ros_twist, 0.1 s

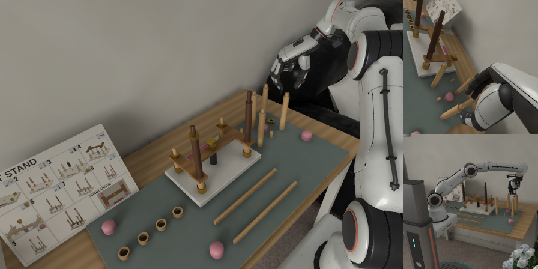R 574 -474 248, 0 0 -100, 79 62 0, 42, tips 22 34 177, 33 98 178, 9 98 178, -14 57 94, -30 55 84. Base. Camera 84 351 781, 62 -45 -65, -65 -76 -9

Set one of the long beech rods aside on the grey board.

twist: {linear: {x: 0.006, y: 0.005, z: -0.032}, angular: {x: 0.00, y: 0.00, z: 0.00}}
gripper: {position: 0.042}
thumb: {thumb_x: 0.000, thumb_y: 0.000, thumb_z: 0.000}
index: {index_x: 0.000, index_y: 0.000, index_z: 0.000}
middle: {middle_x: 0.000, middle_y: 0.000, middle_z: 0.000}
ring: {ring_x: 0.000, ring_y: 0.000, ring_z: 0.000}
little: {little_x: 0.000, little_y: 0.000, little_z: 0.000}
cmd_vel: {linear: {x: 0.000, y: 0.000}, angular: {z: 0.00}}
